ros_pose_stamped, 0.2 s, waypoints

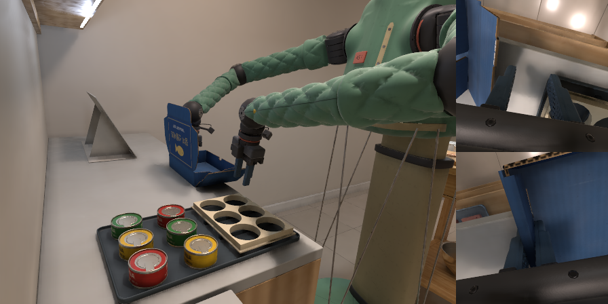R 702 -323 865, 0 0 -100, -24 97 0, 9. L 608 42 915, 5 -19 -98, -24 95 -19, 42. Base. Camera 904 800 1204, -30 -92 -25, -95 30 5
right_pose: {position: {x: 0.7021, y: -0.3230, z: 0.8649}, orientation: {x: 0.119, y: -0.993, z: 0.002, w: 0.001}}
right_gripper: {position: 0.0092}
left_pose: {position: {x: 0.6077, y: 0.0425, z: 0.9151}, orientation: {x: -0.121, y: 0.988, z: -0.096, w: 0.012}}
left_gripper: {position: 0.0416}
base: {forward: 0.0000, left: 0.0000, turn_left: 0.000}

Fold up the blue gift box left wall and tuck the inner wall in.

right_pose: {position: {x: 0.7004, y: -0.3224, z: 0.8534}, orientation: {x: 0.120, y: -0.993, z: 0.001, w: 0.003}}
right_gripper: {position: 0.0066}
left_pose: {position: {x: 0.6159, y: 0.0121, z: 0.9265}, orientation: {x: -0.120, y: 0.981, z: -0.153, w: 0.018}}
base: {forward: 0.0001, left: 0.0000, turn_left: 0.000}
